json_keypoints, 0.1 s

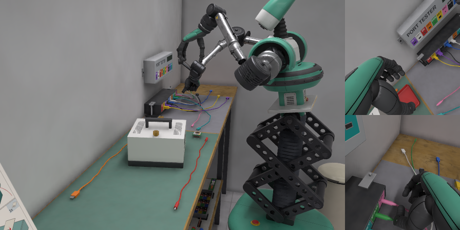R 579 -39 52, 45 8 -89, 15 -99 0, 10, tips 17 29 107, 18 65 108, 6 43 74, -10 40 66, -21 39 59. L 373 332 308, 0 0 -100, -100 0 0, 61, tips 15 -9 125, 21 -85 126, 4 -85 125, -12 -86 122, -27 -87 110. Base. Camera -232 1736 538, 42 -85 -30, -89 -45 1
{"right": {"points": [524.9, -47.9, 158.1, 577.1, -24.2, 51.7, 581.7, -53.5, 51.5], "thumb": [17.3, 29.4, 106.6], "index": [17.8, 64.8, 107.8], "middle": [5.8, 43.5, 74.4], "ring": [-10.1, 40.1, 66.1], "little": [-21.0, 39.0, 59.3]}, "left": {"points": [373.2, 331.6, 427.6, 332.8, 331.6, 307.6, 413.5, 331.5, 307.5], "thumb": [15.3, -9.2, 124.5], "index": [20.9, -85.0, 125.6], "middle": [4.1, -84.7, 125.3], "ring": [-12.4, -85.6, 121.6], "little": [-27.0, -87.1, 109.5]}, "base": [0.0, 0.0, 0.000]}

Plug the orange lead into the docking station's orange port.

{"right": {"points": [525.0, -47.8, 161.7, 577.3, -24.1, 55.3, 581.9, -53.4, 55.1], "thumb": [17.0, 29.3, 106.6], "index": [17.7, 65.1, 108.0], "middle": [5.7, 43.6, 74.6], "ring": [-10.2, 40.0, 65.7], "little": [-21.3, 38.9, 59.7]}, "left": {"points": [373.1, 331.7, 427.5, 332.7, 331.8, 307.6, 413.5, 331.7, 307.5], "thumb": [15.4, -8.9, 124.5], "index": [20.9, -84.4, 125.6], "middle": [4.1, -84.4, 125.3], "ring": [-12.4, -85.8, 121.6], "little": [-27.0, -87.2, 109.5]}}
